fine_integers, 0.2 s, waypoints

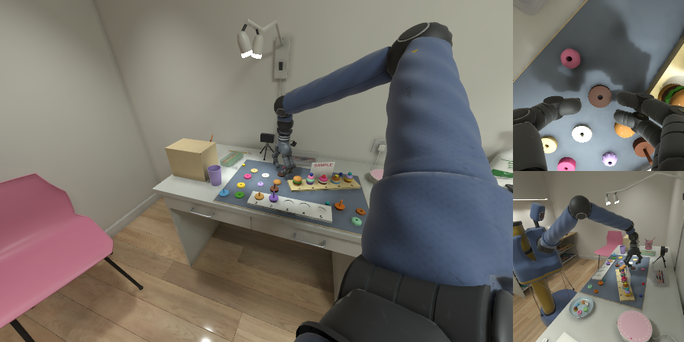R 699 -672 40, 0 0 -100, -98 18 0, 48, tips 0 -36 158, 15 34 160, -15 34 160. Base. Head -37 31. Camera 126 -62 535, 68 -52 -52, -60 -80 0
69943,-67172,3963,20139,-24095,37,4813,0,-3631,15837,1517,3427,16014,-1517,3436,16030,0,0,0,-6495,5401

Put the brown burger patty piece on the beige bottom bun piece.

69958,-67207,2260,20136,-24095,25,4793,0,-3651,15839,1517,3432,16007,-1517,3442,16024,-8,5,1,-6467,5419
